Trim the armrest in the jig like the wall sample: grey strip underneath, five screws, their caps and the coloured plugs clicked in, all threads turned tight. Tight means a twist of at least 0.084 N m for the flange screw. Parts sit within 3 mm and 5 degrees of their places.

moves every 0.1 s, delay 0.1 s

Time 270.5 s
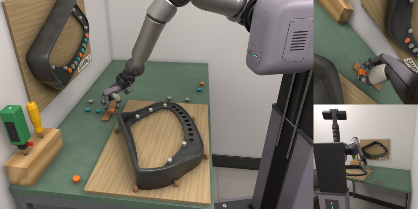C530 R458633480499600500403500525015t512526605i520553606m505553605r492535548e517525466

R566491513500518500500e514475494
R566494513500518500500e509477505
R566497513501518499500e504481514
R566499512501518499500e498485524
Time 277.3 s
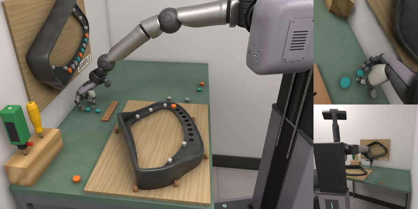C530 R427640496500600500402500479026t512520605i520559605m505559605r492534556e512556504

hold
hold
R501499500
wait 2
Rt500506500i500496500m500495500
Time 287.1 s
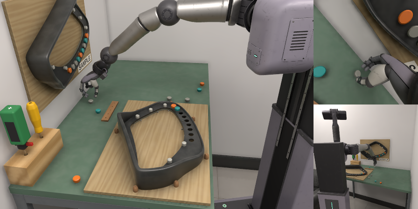C530 R427636513500600500401500513026t513520605i520558605m506558605r492534555e511550503

hold
hold
hold
hold
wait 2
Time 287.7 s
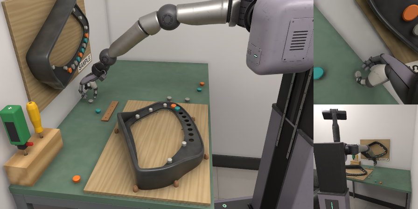C530 R426637513500600500401500513026t513520605i520558605m506558605r492534555e511553502

R502498500
hold
hold
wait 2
R501504499
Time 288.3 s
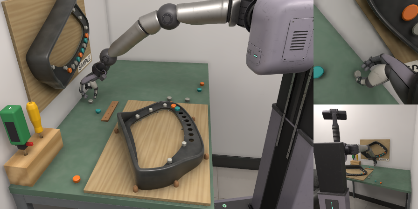C530 R426637513500600500401500513026t513520605i520558605m506558605r492534555e511552503

R501509500
R502513500
R501512500
R501508500
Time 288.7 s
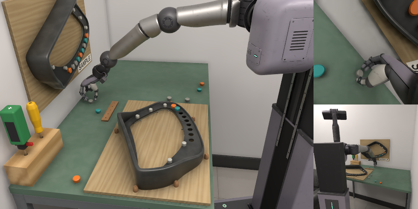C530 R426640514500600500401500513026t513520605i520558605m506558605r492534555e511555503

R501503499
hold
hold
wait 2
R500499499
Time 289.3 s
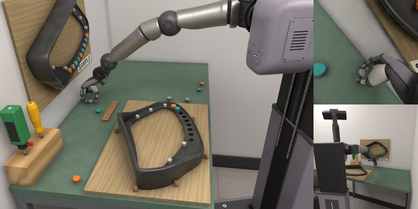C530 R426642514500600500401500513026t513520605i520558605m506558605r492534555e512558503

hold
hold
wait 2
Rt500505500i500495500m500495500
hold
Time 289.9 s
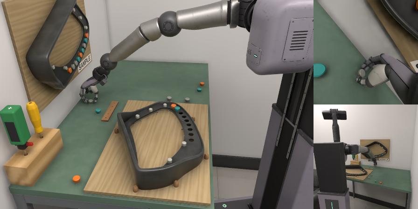C530 R426642514500600500401500513026t513520605i520558605m506558605r492534555e512559502

Rt500505500m500495500
Rt500505500i500495500m500495500
Rt500499500i500495500m500499500
Rt500502500i500499500m499498500
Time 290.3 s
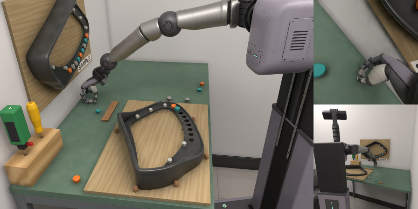C530 R426642514500600500401500513018t513524605i520553605m506554606r492534555e512559502

R501499499t500507498i499499499m499497498
Rt501511497i499499499m499496498r500500497
Rt501508498m500497498
Rt501508498i500496499m500496499
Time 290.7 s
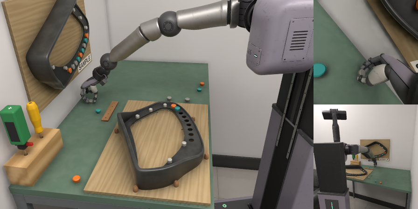C530 R426642514500600500401500513016t513524605i520553605m505553605r492534555e512559502

R504495498m500495499r500500498
R509490496t500507498r500500498
R517487495500497500500i499496499m500495498r500500498
R526487492500490500500r500501498
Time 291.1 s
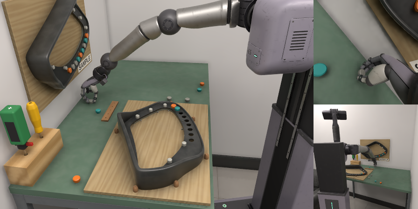C530 R427641513500600500401500513015t513525604i520552605m505553606r492534551e511556502

R536489488500483500500t500508498
R545490483500478500500r500501498
R551491480500476500500t500509498
R555491477499476500500t500510498m500495498
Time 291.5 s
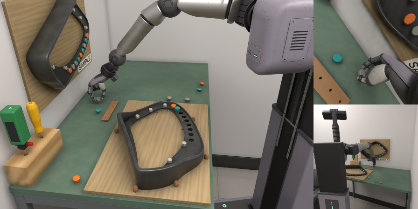C530 R437638511500600501400500498016t513524604i520552605m505553605r492535549e513541511

R556491477499476500500i499496499r500501499
R556491478499476499500r500501499
R556491479500476499500
R556491479500476499500
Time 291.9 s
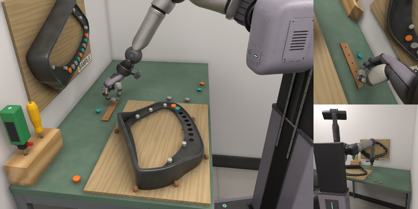C530 R455635504499600500404499471015t512525605i520552605m505553605r492536548e520532524

R556492479500476499500
R555492480500476500500
R554493481500477500500
R551493482500478500500
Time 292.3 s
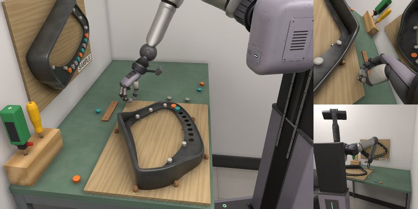C530 R474632497499600500416500446015t512525605i520552605m505553605r492536548e528527533

R549495482500479499500
R549496482500480499500
R550498482500480499500
R551499482500479499500
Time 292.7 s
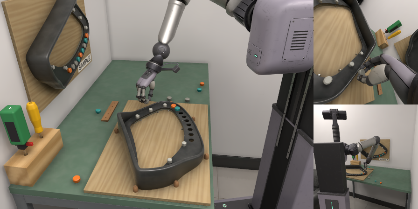C530 R490630491499600500432500427015t512525605i520552605m505553605r492536548e534525539

R552500482500478499500
R552500481500477500500
R548501482500477500500
R541503484500479500500
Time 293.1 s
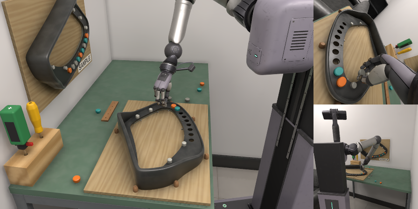C530 R508630486500600500453500412015t512525605i520552605m505553605r492536548e538525542

R532507488500484499500
R525511491500490499500
R516512494
R509508496
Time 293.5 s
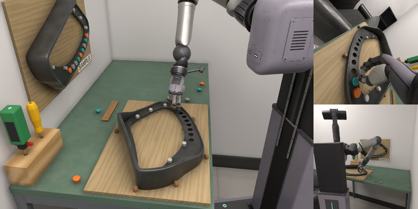C530 R520632481500600500471500404015t512525605i520552605m505553605r492536548e538527542

hold
hold
hold
hold
hold
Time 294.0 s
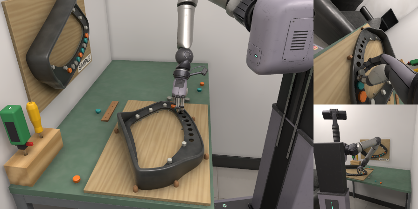C530 R522635481500600500473500404015t512525605i520552605m505553605r492536548e536528541

hold
R500500499
hold
hold
R500500499
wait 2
R501501499
R501503499
R501505499
R501505499
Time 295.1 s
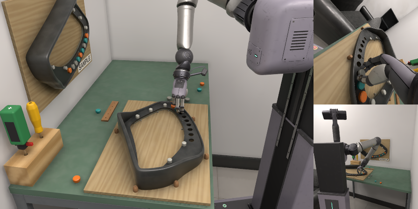C530 R522635480500600500473500404015t512525605i520552605m505553605r492536548e535528541

hold
R500501499
hold
hold
Rt501505498i500498499m500497499
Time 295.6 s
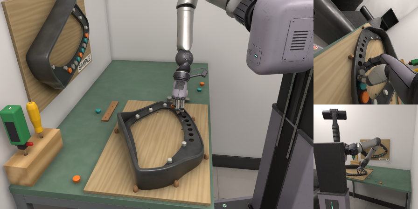C530 R522637480500600500473500404015t512525605i520552605m505553605r492536548e535530541

Rt500499500i500499500m500499500
Rt500498500i500502500m500502500
Rt500497500i500503500m500503500
Rt500497500i500504500m500504500
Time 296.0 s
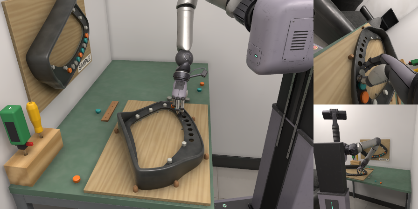C530 R522637480500600500473500404018t512523605i520553605m505554606r492536548e535530541

Rt500496500i500505500m500505500r500499502
Rt500497500m500503500r500499504
Rr500499504
Rt501498500r500499505
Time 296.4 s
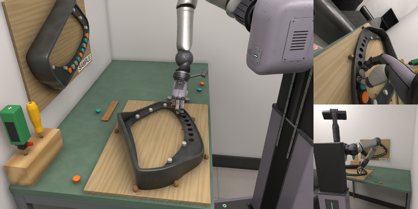C530 R522637480500600500473500404025t512521605i520558605m505559606r492535550e535530541

Rr500499504
R500496499
R500490499r500500502
R493486500500501500500r500500501
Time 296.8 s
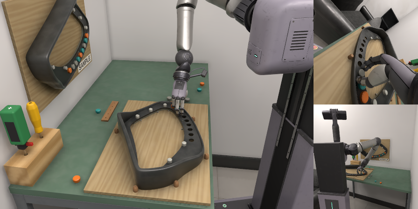C530 R522636480500600500473500404026t512520604i520559605m505559606r492534555e535529541

R482486502500503500500t501500500
R467490504500506500500t500501500
R451494507500510500500
R441496508500512500500
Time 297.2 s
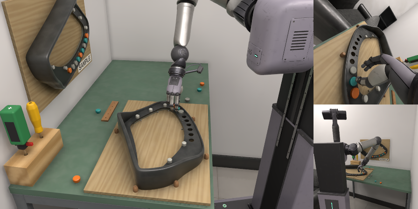C530 R515632481500600500469500405027t513519605i520559605m505559606r492534555e537527542

R436496509500513500500
R435496509500513501500
R434496510500513501500
R434497510500513501500
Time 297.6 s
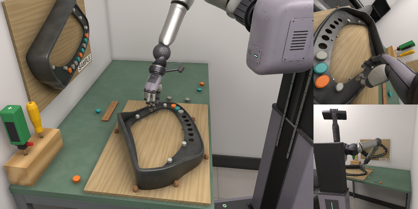C530 R494631484500600500455500411026t513520605i520559605m505559606r492534555e536531542

R435499510500513500500
R435500509500513500500
R435501509500513501500
R435501509500512501500
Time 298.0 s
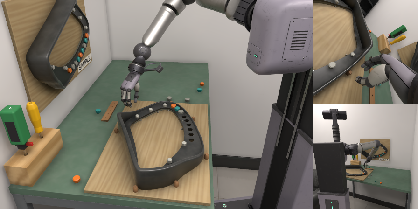C530 R471631488501600500442500418026t513520605i520559605m505559606r492534555e530537539

R435502509500512501500
R437503509500512501500
R441506508500513501500
R452510507500511501500
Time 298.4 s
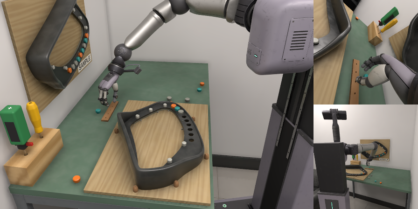C530 R449632491500600500431500427026t513520605i520559605m505559606r492534555e522545530

R467514505
R481514503
hold
hold
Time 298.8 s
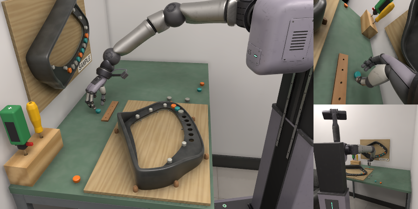C530 R438637493500600499426500433026t513520605i520559605m505559606r492534555e517554520

R500500499
hold
hold
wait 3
R502498500
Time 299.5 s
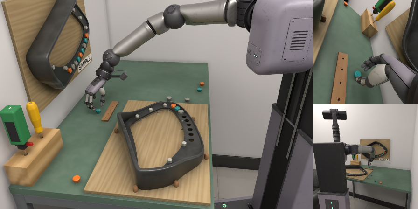C530 R438637493500600500426500433026t513520605i520559605m505559606r492534555e517556519

hold
hold
hold
R501504499
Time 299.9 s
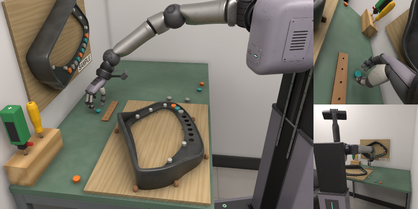C530 R438637493500600500426500433026t513520605i520559605m505559606r492534555e517556519

R501508500
R502512500
R502512500
R501508500
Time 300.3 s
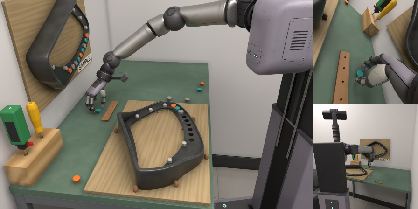C530 R438640493500600500426500433026t513520605i520559605m505559606r492534555e517558519

hold
hold
hold
Rt500504500i500496500m500495500
Rt500505500i500495500
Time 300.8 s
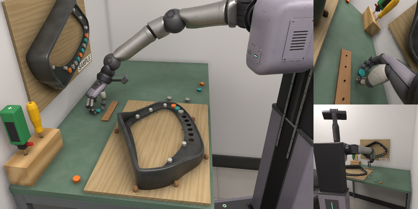C530 R438642493500600500426500433026t513520605i520559605m505559606r492534555e517560518

Ri500495500m500494500
Rt500504500i500495500m500494500
Rt499500500i500495500m500499500
Ri500494500
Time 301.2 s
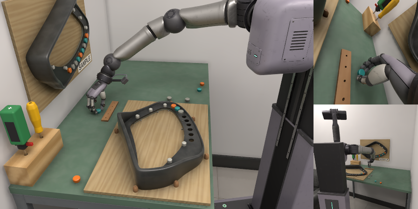C530 R438642493500600500426500433017t513524605i520553606m505553606r492534555e517560518

Rt500505499i500499500m500497499
Rt501510498i499498499m500495498r500500498
Rt501508498i499500499m500496499
Rt501507498i499498499r500500497
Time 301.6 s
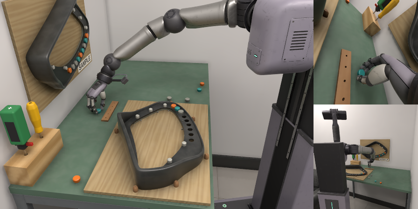C530 R438642493500600500426500433015t513524605i520552606m505552606r492534554e517560518

R502498499
R506493498m500496498r500500498
R513487497r500500498
R528483493501495500500i500497499r500500498
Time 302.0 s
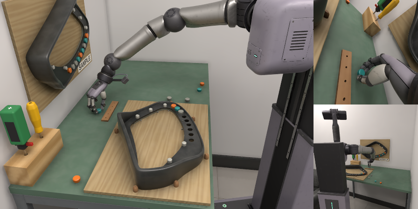C530 R439641493500600500426500433015t513524604i520553606m505552606r492534552e517559518

R544482490501490500500t501507499r500501498
R556482486500487500500t501508498
R562483485499486500500t501509498i499496499m499495499r500501498
R565484484499486499500m499495498
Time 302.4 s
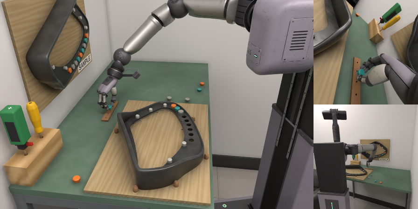C530 R453635490499600500433500426015t513524605i520552605m506552605r492535550e521548528

R565484484500486499500r500501498
R563486485500487499500
R560489485500488499500
R560493485500488499500
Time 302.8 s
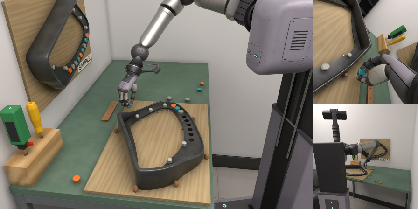C530 R474631485499600500446500416015t513525605i520552605m505552605r492536548e528537537

R562497485500487500500
R564500485500487500500
R565501484500486500500
R565501484500486499500
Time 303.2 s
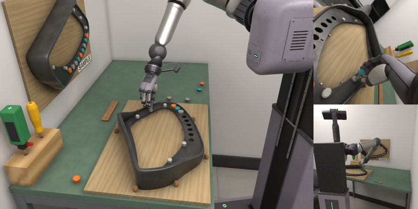C530 R495630481499600500458500409015t513525605i520552605m505552605r492536547e533531540

R565502484500486499500
R560503486500486499500
R553506487500488499500
R540510490500491500500
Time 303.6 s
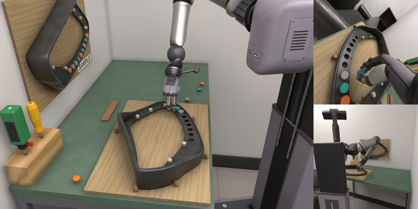C530 R516631476500600500474500404015t513525605i520552605m505552605r492536547e534526538

R527513493
R515511496t499509498r500500499
hold
hold
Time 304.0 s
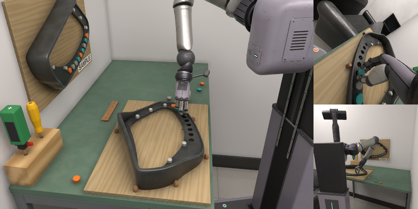C530 R525634474499600500479500402015t513525605i520552605m505552605r492536547e530527535

hold
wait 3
R499500499
hold
hold
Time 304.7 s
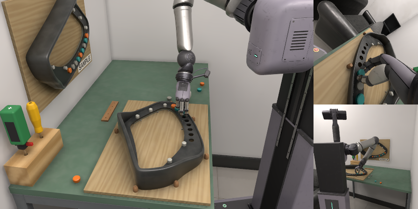C530 R525635474500600500479500402015t512525605i520552605m505552605r492536547e529527534

hold
R500501499
R500503498
R500504498
R500504498
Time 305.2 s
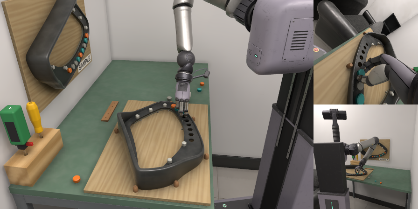C530 R525635474500600500479500402015t512525605i520552605m505552605r492536547e529528534

hold
hold
hold
Rt501507498i500497499m500497499
Rt500502500i500499500m500499500
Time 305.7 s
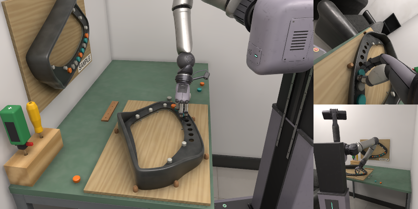C530 R525636473500600500479500402015t512525605i520552605m505552605r492536547e528529534

Rt500499500i500501500m500501500
Rt500498500i500502500m500502500
Rt500497500i500504500m500503500
Rt500496500i500505500m500505500
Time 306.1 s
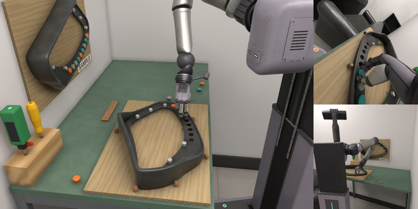C530 R525636473500600500479500402018t512523605i520553606m505553606r492536547e528529534

Ri500505500m500505500r500499504
Rt500498500r500498505
Rr500498506
Rr500499505
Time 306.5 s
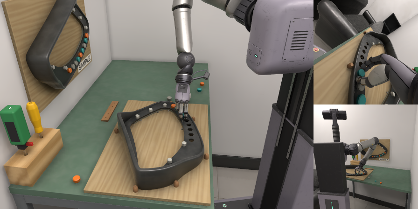C530 R525636473500600500479500402026t513520605i520559606m505559606r492534550e528529534

R500498500r500500504
R500493500t500500499m501500500
R500488502500501500500
R499487507500506500500
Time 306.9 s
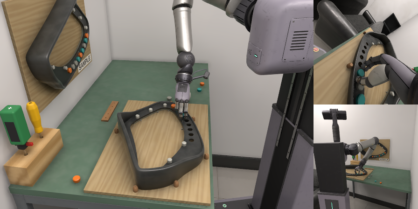C530 R524635474500600500479500402027t513520605i520559606m505559606r492534555e529528534

R499490512500512500500
R498494519500518500500
R497497523500521500500
R496498526500523500500
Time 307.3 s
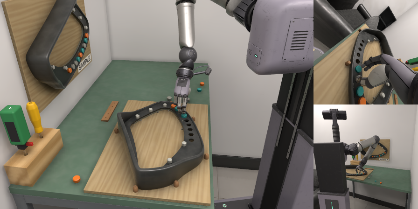C530 R524632478500600500465499406027t513520604i520559606m506559606r492534555e532524537

R496499527501524500500
R496499525501524500500
R496500524501524500500
R496500524500524500500
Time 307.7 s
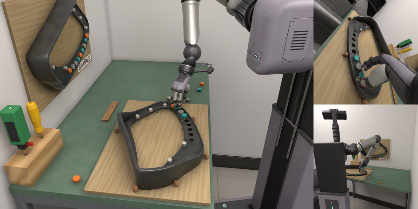C530 R522632487500600500441500419027t513520604i520559606m506559606r492534555e538522541

R496500525500523500500
R496499526500523500500
R496499526500523500500
R496499526500524500500
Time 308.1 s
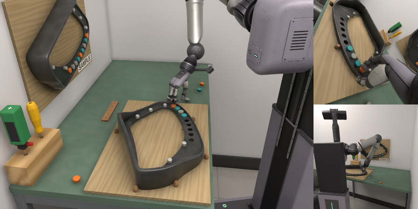C530 R521632496500600500421500438027t513520604i520559606m506559606r492534555e542522543

R496500525500524500500
R496500525501524500500
R496500525501524500500
R496499525501524500500
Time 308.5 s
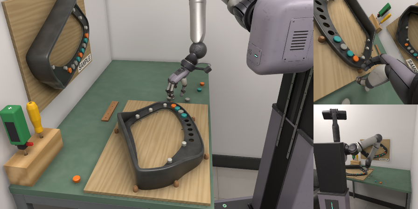C530 R519632505500600500407500462027t513520604i520559606m506559606r492534555e545521545

R496499525500523500500e507498503
R495499525500523500500e507499503
R496500525500523500500e506500503
R497500525500524500500e505500502
